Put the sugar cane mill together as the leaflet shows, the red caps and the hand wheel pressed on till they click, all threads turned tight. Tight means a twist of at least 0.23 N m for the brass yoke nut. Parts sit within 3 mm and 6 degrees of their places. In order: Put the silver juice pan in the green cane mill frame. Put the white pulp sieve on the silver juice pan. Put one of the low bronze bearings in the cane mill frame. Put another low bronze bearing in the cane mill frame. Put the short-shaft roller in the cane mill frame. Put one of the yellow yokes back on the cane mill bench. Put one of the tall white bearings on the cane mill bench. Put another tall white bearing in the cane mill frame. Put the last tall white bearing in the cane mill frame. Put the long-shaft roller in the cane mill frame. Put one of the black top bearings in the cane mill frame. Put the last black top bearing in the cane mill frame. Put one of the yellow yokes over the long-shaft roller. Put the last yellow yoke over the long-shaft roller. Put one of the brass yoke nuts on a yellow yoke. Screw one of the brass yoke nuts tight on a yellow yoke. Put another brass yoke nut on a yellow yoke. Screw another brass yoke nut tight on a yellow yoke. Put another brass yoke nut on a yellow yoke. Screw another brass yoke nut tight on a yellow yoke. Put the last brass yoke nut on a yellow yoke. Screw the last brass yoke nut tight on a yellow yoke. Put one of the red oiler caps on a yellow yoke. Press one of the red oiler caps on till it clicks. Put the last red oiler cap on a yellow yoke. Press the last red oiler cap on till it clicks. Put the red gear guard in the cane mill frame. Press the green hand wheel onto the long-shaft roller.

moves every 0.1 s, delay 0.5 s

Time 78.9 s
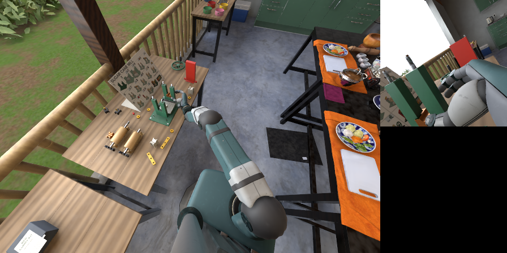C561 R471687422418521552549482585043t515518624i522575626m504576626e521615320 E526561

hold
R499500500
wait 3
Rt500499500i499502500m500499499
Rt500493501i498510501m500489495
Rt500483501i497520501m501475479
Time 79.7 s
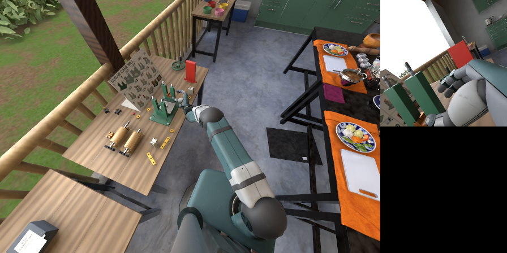C561 R473685421418521553550482585043t515518624i522575626m504576626e522612320 E526561

Rt500475499i495525498m502469460
Rt500477498i495520497m502479461
Rm501491474
Rm501499487
Rm500500493
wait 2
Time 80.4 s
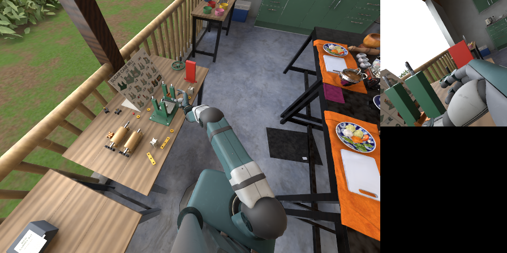C561 R473685421418521553550482585055t515503626i518594627m505551604e522612320 E526561

hold
hold
Rt500502501i500497501
R501497497499500496500t500516501i500484501
R502494494498499492500i500484501
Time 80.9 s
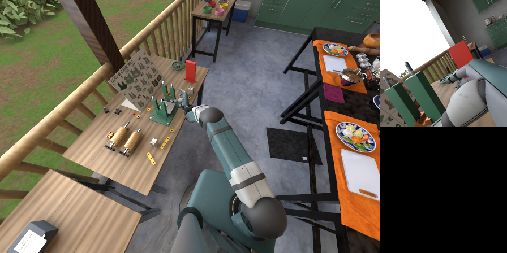C561 R473685421418521553550482585071t515488623i515605624m506543575e522612320 E526561

R504490490498499488500t500512500i500487500
R504489488497498485500i500488500
R504488487496498483500t500501498i500487500
R504488486496497483500t500501498i500488500
R504488486496496483500t500510500i500495500
R503488487495496483500t500512500i500497500
R503488487495495483500t500511500i500499500
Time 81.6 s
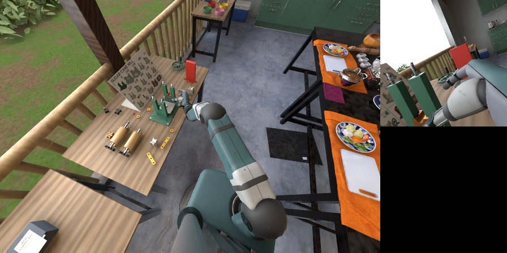C561 R475683418421534551546478586046t515504627i515588625m506543575e522604320 E526561

R503488487496495483500t500499500i500497500
R504488487496494484500t501504500i501491499m500500498
R504488487496494484500t500501500i500498500m501500500
R503489487495493484500t501510499i501493499m500500498
R503489487495492484500t500503500i500505501m500500501
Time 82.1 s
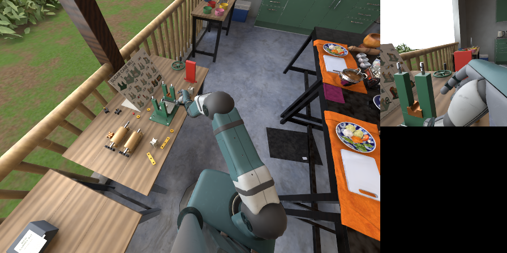C561 R477678411433561543533472590031t515513625i515576625m506543575e523585316 E526561

R503488487495492484500
R504488487495492485500i499505500
R504489487495491485500
R503490487495490485500
R503489488495490486500
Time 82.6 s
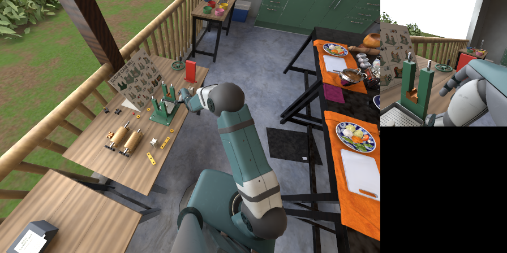C561 R480672403451581531513472595022t516519624i516569625m506543573e525571310 E526561

R504489488495490486500
R504489487495489486500
R503489487495489487500
R503490488495489488500
R503492489495490489500
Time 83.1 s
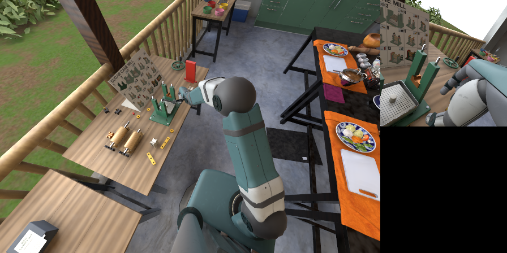C561 R483667396472595516490480597024t516519625i515574625m506543574e527561303 E526561

R502493491496492491500
R501495494497494494500
R501497497498497497500
hold
R500500500500500500500
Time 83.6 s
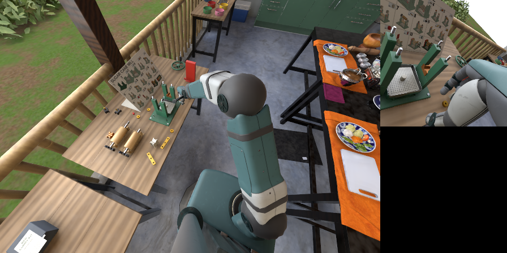C561 R486662389494600504467494594025t516519625i515574625m506543574e528555298 E526561

hold
B499500501
B491500510
B477499528
B463498546
R497498496 B453498556
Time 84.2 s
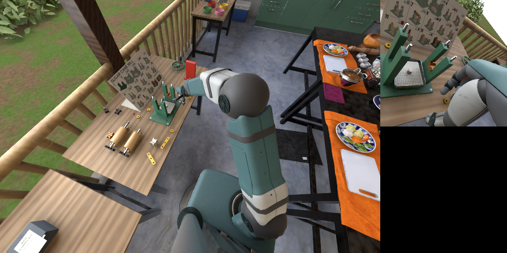C561 R487660386501600500460500592025t516519625i515574625m506543574e528553297 E526561

B450497558
B454498555
B465498543
B479499525
B495500511
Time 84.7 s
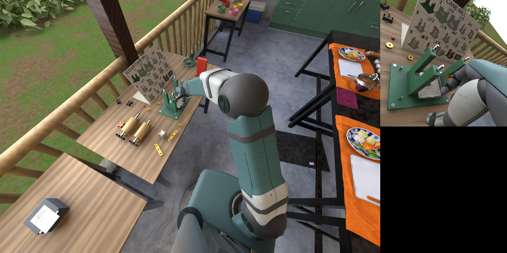C561 R487660386501600500460500592025t516519625i515574625m506543574e531553299 E526561

R503501503 B511500510
B524500522
R499501501 B536501538
B546502550
R499500500 B554503558
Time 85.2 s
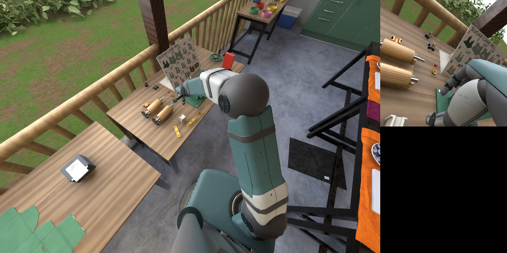C561 R487660387501600501460500592025t516519625i515574625m506543574e529553298 E526561

B560503562
R499500500 B564504566
B564504567
B562504564
B558503558
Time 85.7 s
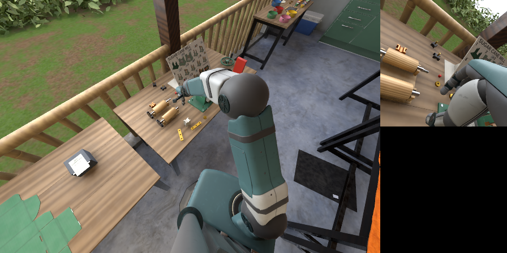C561 R487660386501600501460500592025t516519625i515574625m506543574e529553295 E526561

B550503551
B541502542
B530501530
R501499499 B517501517
hold
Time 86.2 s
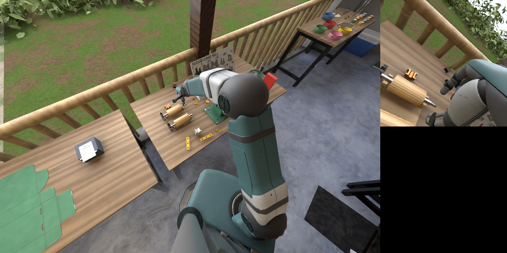C561 R486660386501600500460500592025t516519625i515574625m506543574e528553294 E526561

hold
R500499499
hold
hold
hold
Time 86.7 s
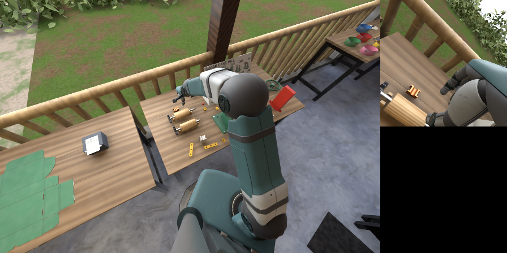C561 R487660386501600500460500592025t516519625i515574625m506543574e528553296 E526561

R497510505
R493521513
R489533519
R487539523500499500500
R486542524
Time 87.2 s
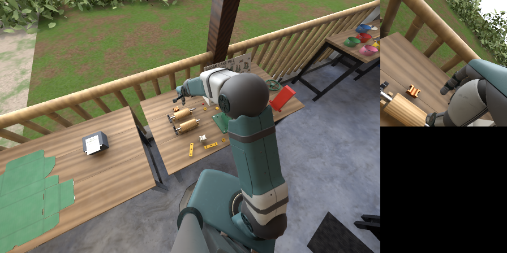C561 R487660386501600500460500592025t516519625i515574625m506543574e528553297 E526561

R486540523
R489531518
R493521513
R497510506
R499503502
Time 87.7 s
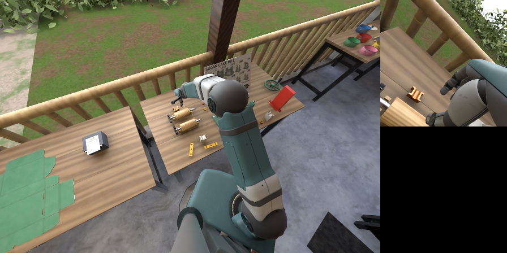C561 R483673394501600500460501591025t516519625i515574625m506543574e524565305 E526561

R500500500
hold
R500502501
R496510505501498499500
R491520509501496498500
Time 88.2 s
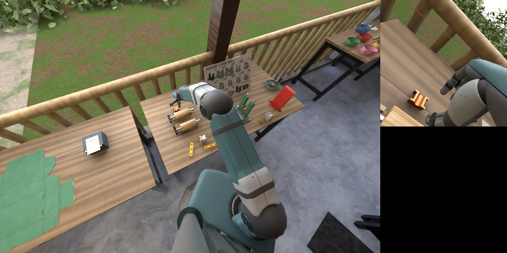C561 R478687402501600500459501591025t516519625i515574625m506543574e521581313 E526561

R488532512501495498500
R488539513501495498500
R491537510502496498500
R494530506
R497524502501499500500
R499519500
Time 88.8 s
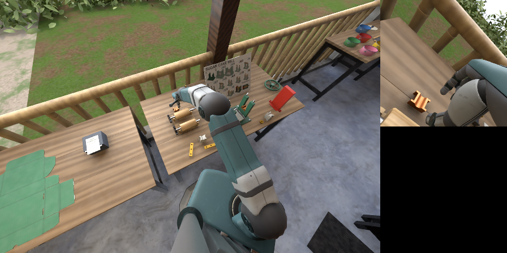C561 R476692404502600501457500590025t516519625i515574625m506543574e519587315 E526561

R500511500
hold
hold
hold
Rt500506500i500496501
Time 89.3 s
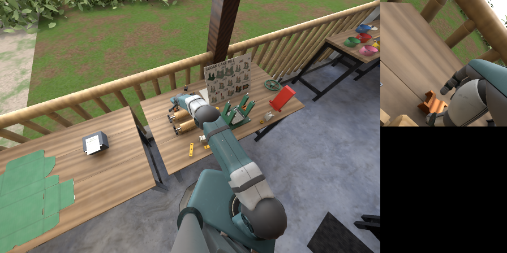C561 R472709409505600503452500587025t516519625i515574625m506543574e517607318 E526561

hold
Rt500506500i500495500
Rt500505500i500493500
Rt500505500i500493500
Rt499500500i500494500
Rt499503499i500496499
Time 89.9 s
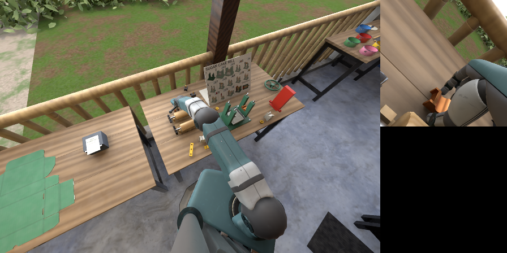C561 R472712409505600503452500587023t516520625i515574625m506543574e517609318 E526561

Rt500508498i501492498m500500498
Rt501514496i502488496m500500497
Rt502515496i502487496m500500497
R500494500i502487496m500500497
R501482500m500500497
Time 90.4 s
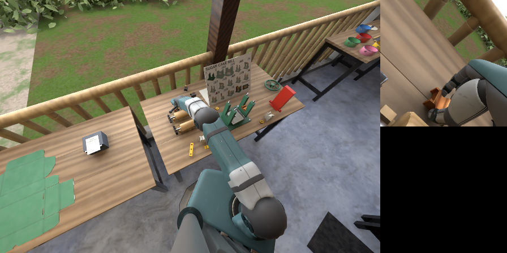C561 R472712409505600503452500587014t516526625i515567626m506543574e517609318 E526561

R505471504500501500500m500500497
R513465510500502500500m500500497
R523465513500504500500
R533466511500505500500m500500497
R542472502499506500500
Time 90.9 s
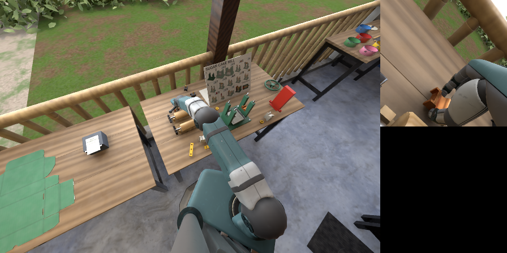C561 R472711409505600503452500587012t516527624i516566625m506543570e517609318 E526561

R548481491499507500500m500500497
R550490482500506500500
R549496476500506500500
R547498472500506500500m500501499
R546499470499506500500
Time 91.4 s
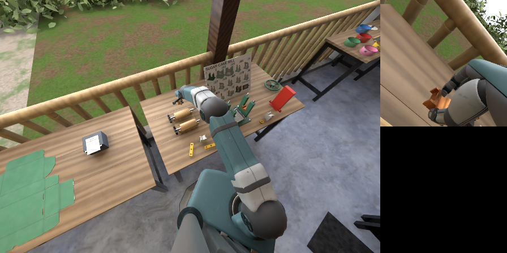C561 R483693413505600503457499590012t516527624i516566625m506543566e522595318 E526561

R544501468499506499500
R542503465499506500500
R538508462499505500500
R532513460500504499500
R525520459500503499500
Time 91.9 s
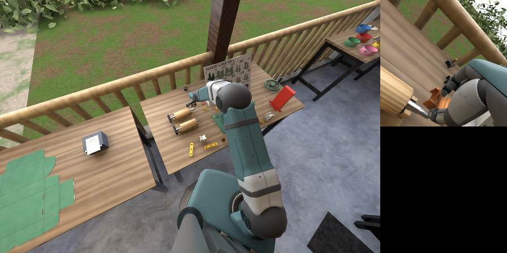C561 R506689403505600503467499595012t516527624i516566625m506544564e533576315 E526561

R516526461
R509527467499501500500
R505521476
R503512485
hold
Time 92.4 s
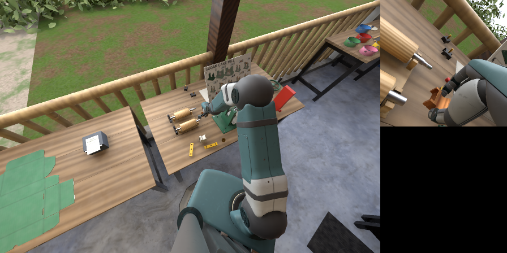C561 R528694382506600502477499597013t516527624i516566625m506544563e541565310 E526561

R500500499
hold
hold
R500509500
R500519500
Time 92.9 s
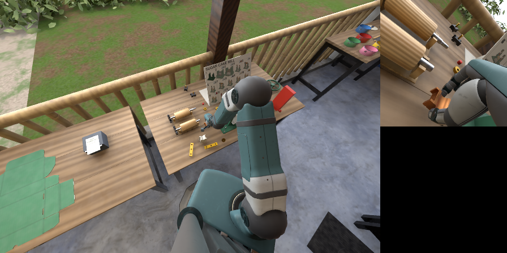C561 R531704368506600502479500598013t516527624i516566625m506544563e542568312 E526561

R500519500
R500513500
hold
hold
hold
R501500499
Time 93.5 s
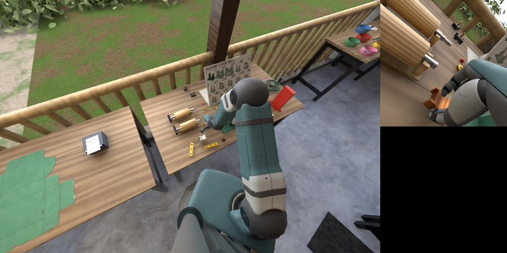C561 R531709368506600501479500598013t516527624i516566625m506544563e542572314 E526561

Rt501512497i501488497m500501499
R500500500t502510498i501490498
R500499500500501501500t501509498i500492498
R501499500499506504500t501507499i501493498
R502499500499511508500m500500501
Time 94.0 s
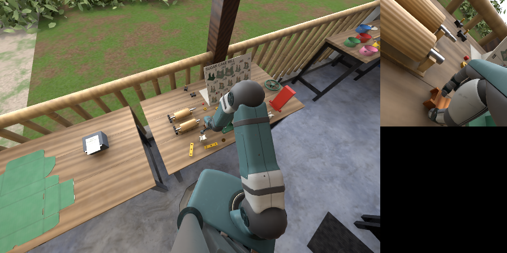C561 R531712368506600501479500598013t516527624i516566625m506544563e542575316 E526561

R503499500499514510500t500506499i501494499m500499502
R503500499499515510500m500499503
R503500499500515510500t500506499
R502500500501514510500t500505499m500500502
R502500499501514510500m500500502
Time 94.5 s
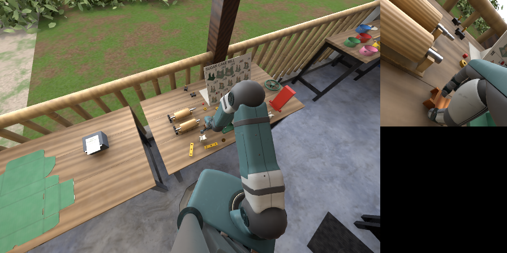C561 R532712368502600500485500599014t516527624i515566626m506545562e542575316 E526561

R502500499501514511500i500495499
R502500499502514511500
R502500499503513511500m500500501
R502501498504513511500
R502501497504512511500m500500501
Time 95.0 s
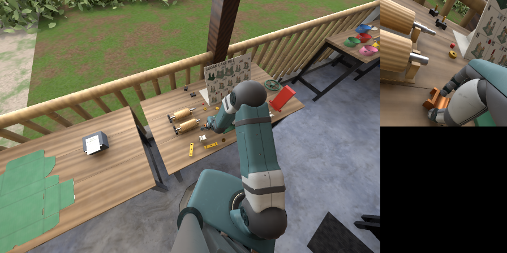C561 R532712368483598502511500599014t516527625i515567626m506544565e544575316 E526561

R502500498505512511500
R502501498505512511500
R502502498506511511500
R502501498507510511500
R502501498507510512500
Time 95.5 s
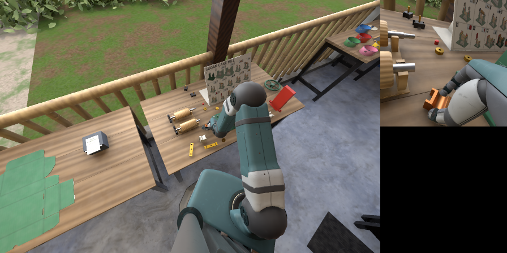C561 R532712368465593514536500593013t516527625i515567626m506544567e545577318 E526561

R501502498508509512500
R501503497509508512500
R501502497509508512500
R501502498510507512500
R501502498510506511500
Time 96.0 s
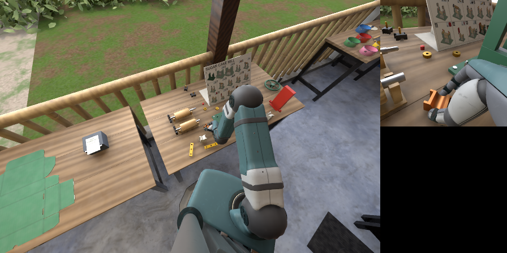C561 R533712367451581532554500584013t516527625i515567626m506544567e545583320 E526561

R501501499506504507500
hold
R500500500
hold
Rt500503499i501496499
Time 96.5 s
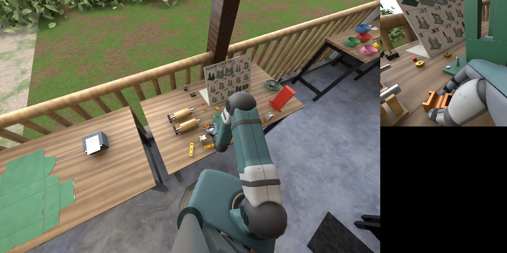C561 R533713367441562552566500575013t516527625i515567626m506544567e546593323 E526561

Rt500501500i500499500
Rt500499500i500501500
Rt500497500i500503500
Rt500495500i500505500
Rt500492500i500508500m500500502
Rt500495500i500506500m500499504
Rm500500505
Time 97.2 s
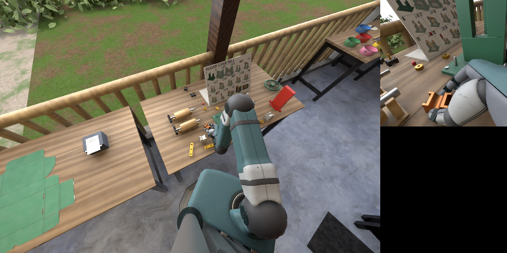C561 R533713367440558555568500573015t515526625i515568626m506544567e546597324 E526561

Ri500500499m500500504
Rm500500503
R500499500
R500493500
R500484500
R500476500
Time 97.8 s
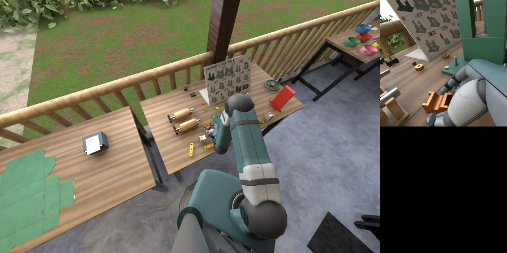C561 R533713367440558555568500573025t515519625i515576626m506543571e546597324 E526561

R500473500
R500477500
R499484500
R499492500
hold
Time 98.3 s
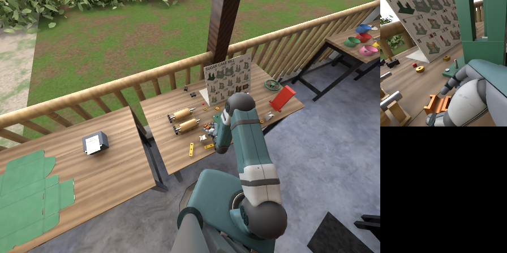C561 R533709367440558555568500573025t515519625i515575625m506543574e546594323 E526561

hold
R500500500
Rt500497500i501505501m500500504
Rt500488501i502515502m499502521
Rt500477500i504524500m498522542
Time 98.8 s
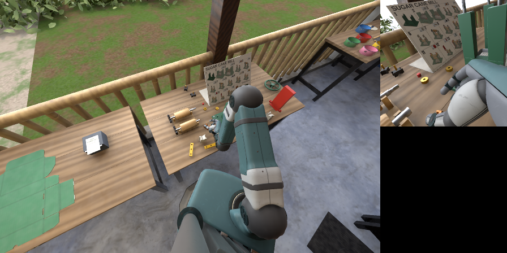C561 R533699367440558555568500573025t515519625i515575625m506543574e546583320 E526561

Rt500473498i505524498m498555545
Rt500480497i504517497m499554530
Rt500489498i503508498m500542510
Rm500520500
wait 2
R504496490502500500500t500505502i500492502m500494500
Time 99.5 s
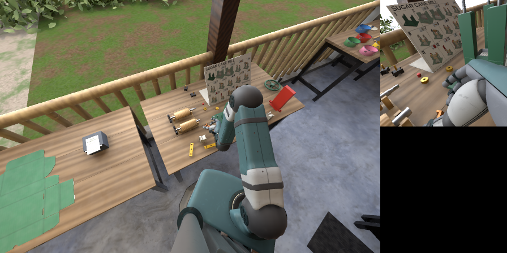C561 R533699367440558555568500573066t515499625i518598626m504563616e546583320 E526561

R508493480504501499500t500512501i500483501m500488500
R512493471505502499500t500511501m500488500
R513495466506502499500t500512500i500489500m500488500
R511497470505502499500i500488500m500488500
R508499478504502500500t500505498i500487500m500488500
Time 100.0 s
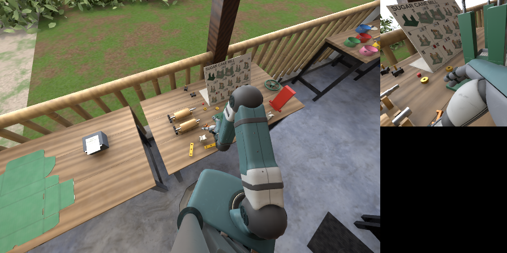C561 R533699367440558555568500573096t515488623i521606624m504606625e546583320 E526561

R504500488502501500500t500510500m500488500
Rt500512500m500495500
Rt500512500m500495500
Rt500501500i500498500m500499500
Rt500501500i500497500m500497500
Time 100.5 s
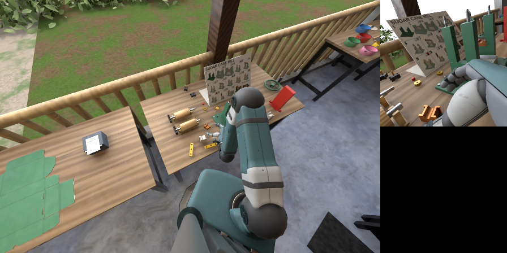C561 R538696353443554562570493571069t515503625i521586625m504589625e549587321 E526561

R499501502t500501500i500499500m500499500
R496505510500499500500t500504500i500501500m500498500
R492510519500498500500i500499500
R488516529500497500500t500501500i500501500m499500500
R485519535500497500500t500501500i500501500m500499500
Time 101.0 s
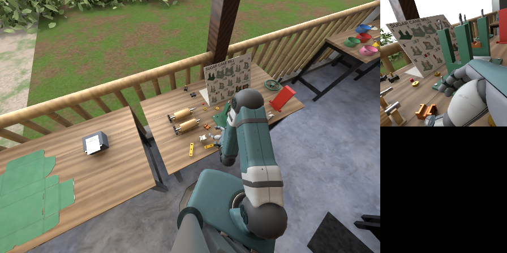C561 R540696350443553563571491570046t515515624i521576625m504578625e550589322 E526561

R486519531500497500500
R490518523500498500500
R495518512
R499517504
R500510501m500501500
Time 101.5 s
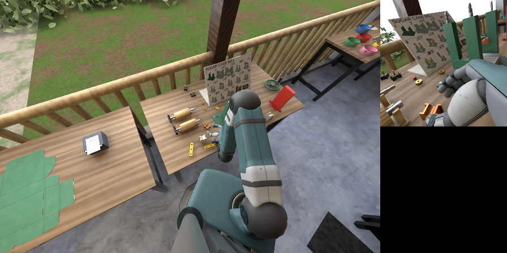C561 R536700358442553562569491572042t515517624i521574625m504576625e547591323 E526561

hold
hold
hold
Rt500505500i500496500m500495500
hold
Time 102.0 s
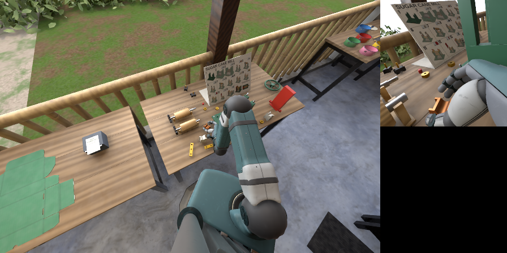C561 R531710368440552560566491574042t515518624i521575625m504575625e545600324 E526561

Rt500505500i500496500m500495500
Rt500504500i500496500m500495500
Rt500504500i500496500m500495500
Rt500504500i500496500m500495500
Rt500504500i500496500m500495500
Rt500505500i500495500m499500500
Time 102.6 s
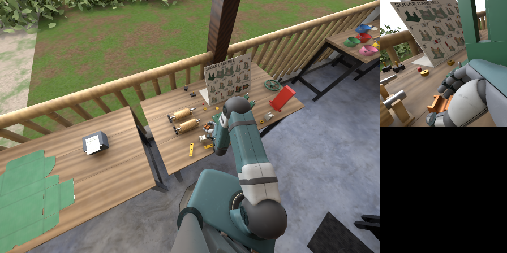C561 R531711368440553560566491574037t515521624i521573625m504573625e545601324 E526561

Rt500503499i500499499m500499499
Rt500510497i500495498m500497498
Rt501516495i499491497m501494498
Rt501513497i499493499m500495499
R500494500
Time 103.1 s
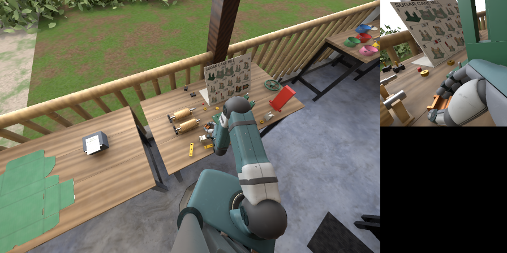C561 R531711368440553560566491574026t516525625i521567625m504566626e545601324 E526561

R500484500i500493498
R500474505
R499468511t500512497i500492498m501493498
R497465520t500510497i500496499
R495464529500499500500t500508498i500495500m500496499
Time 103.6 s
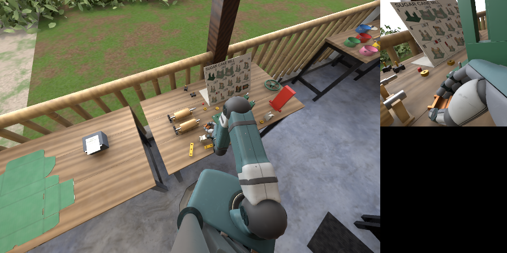C561 R531711368440553560566491574024t516528624i521567625m504566625e545601324 E526561

R494465533t499495503i500502502m500498501
R496478521t499494504i500502503m500498502
R499492507t499495503i500500502m500498501
Rt500502501i500496500m500496500
Rt500505500i500494500m500495500
